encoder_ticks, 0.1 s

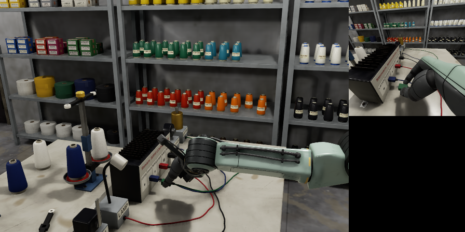R joints -14 17 75 -48 -74 124, 715 -7 80, 60 -2 -80, -2 -100 1, 4, tips 20 39 149, 22 71 151, 8 54 76, -14 51 67. Torso joints 735. Camera 316 767 599, 41 -84 -34, -90 -43 -3
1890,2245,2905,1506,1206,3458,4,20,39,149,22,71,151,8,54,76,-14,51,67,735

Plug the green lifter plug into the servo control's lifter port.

1891,2286,2818,1499,1240,3491,0,21,57,144,24,53,145,8,54,76,-14,52,67,735
